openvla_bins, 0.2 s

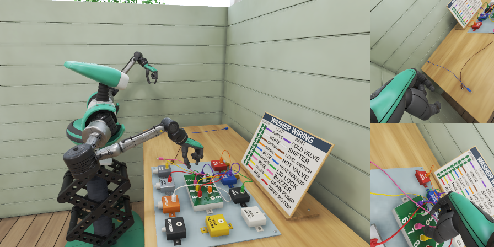R 34 176 931, 10 98 20, 80 -19 56, 16, tips 15 25 124, 15 68 125, 6 43 74, -10 40 66, -22 39 59. L -251 -315 1622, 0 95 31, -98 -6 18, 16, tips 15 -25 124, 16 -68 125, 7 -43 74, -10 -40 65, -21 -39 60. Base. Camera 594, 0 -95 -32

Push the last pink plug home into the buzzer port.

119 111 148 143 94 130 42 128 128 128 128 128 128 128 128 128 128 128 128 128 128 128 128 128 128 128 128 128 41 128 128 128 128 128 128 128 128 128 128 128 128 128 128 128 128 128 128
